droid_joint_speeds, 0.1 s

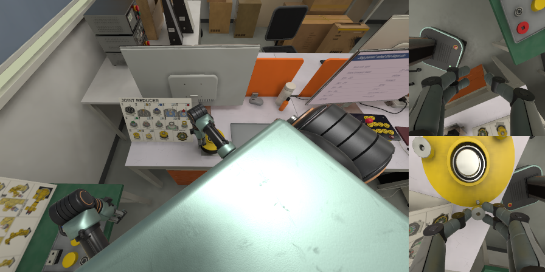R joints 3 2 96 2 -100 -162, 426 -253 156, -3 -1 -100, -95 30 3, 16, tips 0 -17 146, 12 16 147, -12 16 146. L joints -12 -3 120 -3 -108 -161, 345 230 209, 0 0 -100, 94 34 0, 24, tips 0 21 145, 12 -19 147, -12 -20 146. Torso joints 892. Base. Camera 105 -40 886, 39 -30 -87, -60 -80 0

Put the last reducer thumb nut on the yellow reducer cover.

[-0.01, 0.07, 0.01, 0.07, 0.00, 0.01, 0.99, 0.000, 0.000, 0.000, 0.000, 0.000, 0.000, 0.000, 0.000, 0.000, 0.00, 0.00, 0.00, 0.00, 0.00, 0.00, 0.81, 0.000, 0.000, 0.000, 0.000, 0.000, 0.000, 0.000, 0.000, 0.000, 0.000, 0.000, 0.000, 0.00]
